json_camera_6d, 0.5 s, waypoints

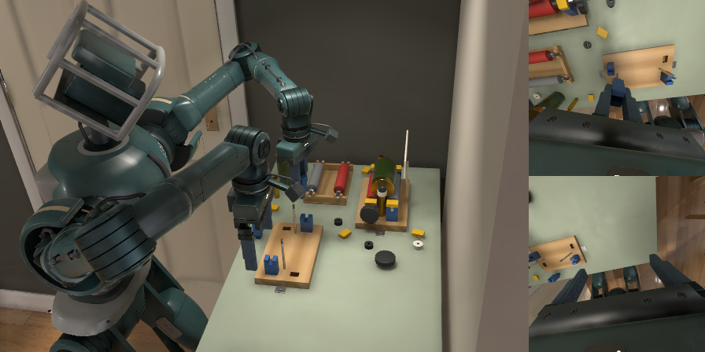R -9 124 1096, 9 84 53, -23 54 -81, 110. L 85 11 1423, 9 84 53, -57 48 -67, 19. Base. Camera 957, -9 -84 -53
{"right": {"position": [-0.009, 0.124, 1.096], "rotation": [0.968, 0.050, -0.246, -0.234, 0.538, -0.810], "gripper": 0.110}, "left": {"position": [0.085, 0.011, 1.423], "rotation": [0.820, 0.241, -0.519, -0.565, 0.482, -0.669], "gripper": 0.019}, "base": [0.000, 0.000, 0.000]}

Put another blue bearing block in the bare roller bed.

{"right": {"position": [-0.009, 0.124, 1.096], "rotation": [0.968, 0.049, -0.246, -0.234, 0.537, -0.811], "gripper": 0.110}, "left": {"position": [0.049, 0.054, 1.484], "rotation": [0.969, 0.061, -0.238, -0.232, 0.538, -0.810], "gripper": 0.000}, "base": [0.000, 0.000, 0.000]}
